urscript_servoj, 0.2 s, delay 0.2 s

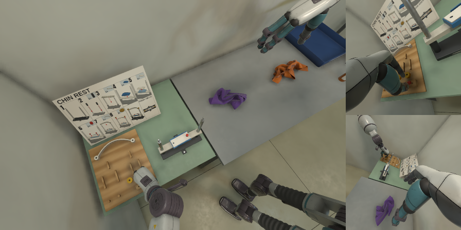R joints 86 82 -46 126 106 -72 -9, 514 -308 435, 0 0 -100, 59 81 0, 119, tips 21 -14 152, 30 130 154, 6 130 155. L joints 79 71 -90 120 21 -59 66, 616 361 58, 8 22 -97, -100 6 -7, 9, tips 22 -37 153, 23 -79 155, 9 -54 92. Torso joints 506. Base. Camera 501 276 837, 28 -29 -91, -75 -66 -2
servoj([1.5011, 1.4334, -0.8079, 2.2072, 1.8472, -1.2559, -0.1578]) # right
rq_move(0) # right
set_thumb([0.021, -0.014, 0.152]) # right
set_index([0.030, 0.130, 0.154]) # right
set_middle([0.006, 0.130, 0.155]) # right
servoj([1.3855, 1.2375, -1.5782, 2.0991, 0.3583, -1.0337, 1.1535]) # left
rq_move(235) # left
set_thumb([0.022, -0.037, 0.153]) # left
set_index([0.023, -0.079, 0.155]) # left
set_middle([0.009, -0.054, 0.092]) # left
set_torso([0.506])
set_base([0.000, 0.000, 0.0000])

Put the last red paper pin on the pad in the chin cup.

servoj([1.5016, 1.4339, -0.8073, 2.2072, 1.8482, -1.2553, -0.1581]) # right
servoj([1.3959, 1.1186, -1.6507, 2.1200, 0.1605, -1.3609, 1.1153]) # left
rq_move(236) # left
set_index([0.023, -0.078, 0.155]) # left
set_base([0.000, 0.000, -0.0001])
